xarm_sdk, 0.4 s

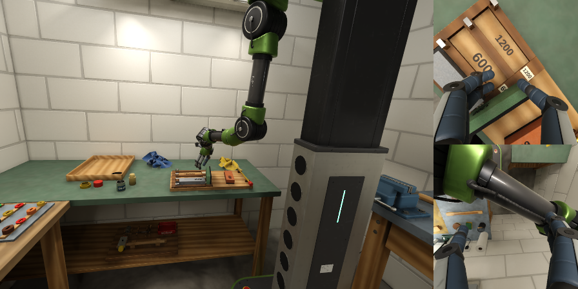R 218 -339 1589, 8 -6 -99, 99 13 7, 126, tips 0 -75 146, 12 74 147, -12 74 147. L 495 381 863, 24 21 -95, 75 -66 4, 38, tips 0 28 146, 12 -27 147, -12 -27 146. Base. Camera -662 494 1282, 96 -17 -23, -16 -99 6
right.set_servo_cartesian([218.1, -338.9, 1588.8, 176.0, 4.1, 97.2])
right.set_gripper_position(850)
right.move_thumb(0.0, -74.8, 145.6)
right.move_index(11.5, 73.6, 146.7)
right.move_middle(-11.5, 73.6, 146.7)
left.set_servo_cartesian([495.2, 381.3, 863.4, 177.4, -18.5, 49.2])
left.set_gripper_position(256)
left.move_thumb(0.0, 28.0, 145.7)
left.move_index(11.5, -27.2, 146.5)
left.move_middle(-11.5, -26.9, 146.5)
base.move(0.0, 0.0, 0.0)

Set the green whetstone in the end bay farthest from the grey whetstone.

right.set_servo_cartesian([218.6, -338.5, 1588.8, 176.1, 4.2, 97.2])
left.set_servo_cartesian([477.2, 366.9, 865.7, 175.4, -16.4, 29.6])
left.set_gripper_position(255)
left.move_thumb(0.0, 28.1, 145.7)
left.move_index(11.5, -27.3, 146.4)
left.move_middle(-11.5, -26.2, 146.4)
